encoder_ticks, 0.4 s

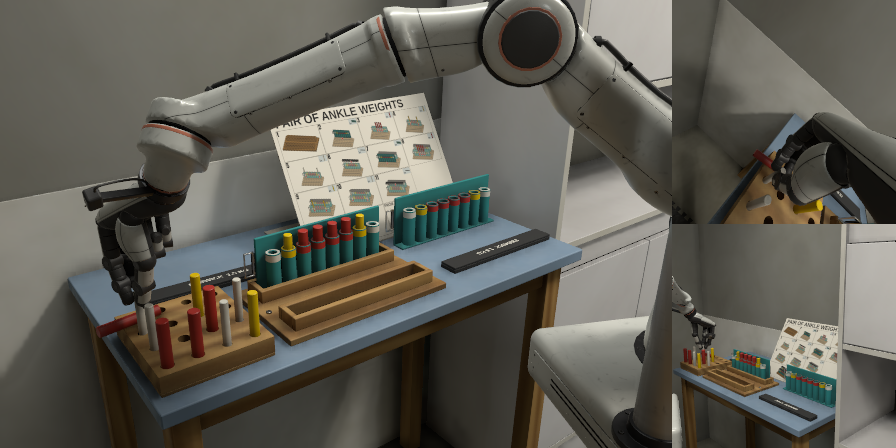R joints -75 43 69 -49 51 48, 338 736 906, 1 0 -100, 83 56 0, 1, tips 21 54 176, 34 76 178, 9 77 178, -14 57 90, -30 57 81. Torso joints 463. Base. Camera -548 593 1357, 91 -16 -38, -18 -98 -1
1199,2540,2828,1496,2631,2590,1,21,54,176,34,76,178,9,77,178,-14,57,90,-30,57,81,463,0,0,2048

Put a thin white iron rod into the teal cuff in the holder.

1199,2521,2809,1506,2668,2549,0,22,65,173,32,70,176,9,73,176,-14,58,83,-30,57,76,463,0,0,2048
